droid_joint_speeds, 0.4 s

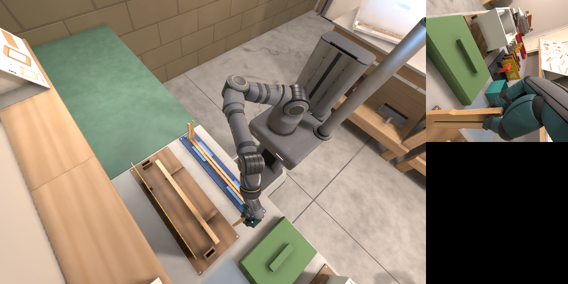R joints 45 78 96 105 -80 49 -32, 513 204 190, 40 -2 -92, 7 100 0, 3, tips 13 30 104, 20 45 106, 5 46 105. Torso joints 577. Base. Camera 700 190 892, -36 -35 -87, -77 63 6

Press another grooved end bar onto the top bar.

[0.43, -0.16, 0.10, 0.85, -0.32, -0.14, 0.74, 1.00, 0.000, 0.000, 0.000, 0.000, 0.000, 0.000, 0.000, 0.000, 0.000, 0.001, 0.000, 0.000, 0.000]
